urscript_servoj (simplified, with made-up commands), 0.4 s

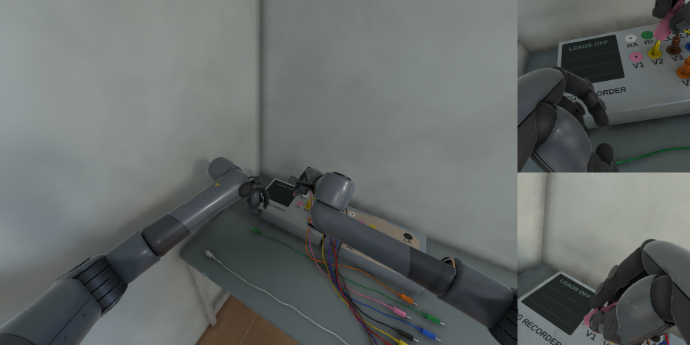R joints 37 48 -49 109 14 -62 92, 659 -114 201, 31 32 -89, 93 -31 21, 2, tips 17 38 123, 24 57 125, 6 55 124, -14 43 57. L joints 45 27 -42 85 52 -68 41, 633 5 126, -29 -31 -90, -94 28 21, 8, tips 17 -29 108, 25 -63 109, 6 -44 75, -13 -40 67. Torso joints 620. Base. Camera 137 2 668, 80 2 -61, 3 -100 0
right: servoj([0.6481, 0.8372, -0.8548, 1.8954, 0.2373, -1.0857, 1.5980])
right: rq_move(251)
right: set_thumb([0.017, 0.038, 0.123])
right: set_index([0.024, 0.057, 0.125])
right: set_middle([0.006, 0.055, 0.124])
right: set_ring([-0.014, 0.043, 0.057])
left: servoj([0.7886, 0.4671, -0.7342, 1.4834, 0.9109, -1.1923, 0.7077])
left: rq_move(234)
left: set_thumb([0.017, -0.029, 0.108])
left: set_index([0.025, -0.063, 0.109])
left: set_middle([0.006, -0.044, 0.075])
left: set_ring([-0.013, -0.040, 0.067])
set_torso([0.620])
set_base([0.000, 0.000, 0.0000])

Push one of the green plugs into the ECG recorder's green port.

right: servoj([0.8784, 0.7350, -0.9489, 1.6538, 0.3838, -1.2756, 1.4034])
right: rq_move(255)
right: set_thumb([0.022, 0.070, 0.107])
right: set_index([0.022, 0.039, 0.117])
right: set_middle([0.006, 0.039, 0.115])
right: set_ring([-0.013, 0.043, 0.057])
left: servoj([0.7541, 0.4956, -0.8382, 1.5501, 0.6313, -1.1685, 0.8221])
left: set_index([0.025, -0.064, 0.109])
set_base([0.000, 0.000, -0.0002])
